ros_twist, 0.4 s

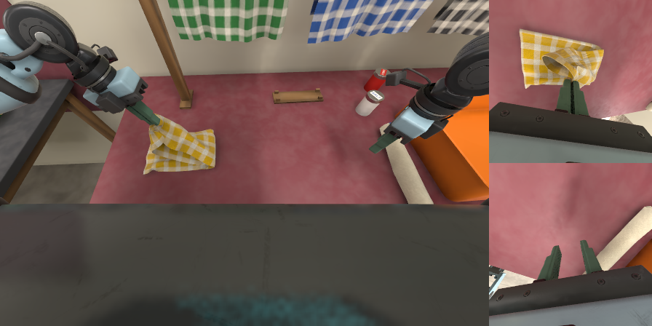R 420 -353 922, 0 0 -100, 66 -75 0, 35. L 475 240 946, 0 -33 -94, 0 -94 33, 3. Base. Head 0 63. Camera 182 0 1277, 45 0 -89, 0 -100 0

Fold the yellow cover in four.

right_twist: {linear: {x: 0.000, y: 0.000, z: 0.000}, angular: {x: 0.00, y: 0.00, z: 0.00}}
right_gripper: {position: 0.035}
left_twist: {linear: {x: 0.000, y: 0.070, z: -0.085}, angular: {x: -0.17, y: 0.00, z: 0.00}}
left_gripper: {position: 0.000}
cmd_vel: {linear: {x: 0.000, y: 0.000}, angular: {z: 0.000}}
head: {pan: 0.00, tilt: 0.00}
